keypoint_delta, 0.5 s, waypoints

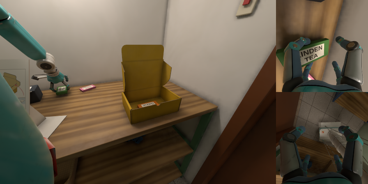R 314 160 -125, -3 99 -12, -100 -3 -2, 109, tips 0 -61 123, 61 0 123, 0 62 123, -62 0 123. L -537 256 591, -30 83 47, -91 -39 10, 88, tips 0 53 124, 47 0 123, 0 -48 124, -53 0 123. Base. Head 43 27. Camera 1155, 0 46 89, 100 0 0

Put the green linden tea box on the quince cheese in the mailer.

R501500500499501501499500501i500500500m500501500r501500500 L510460490513506499487494501t500500500i496500500m500505500r500500500 B500500501 E499500
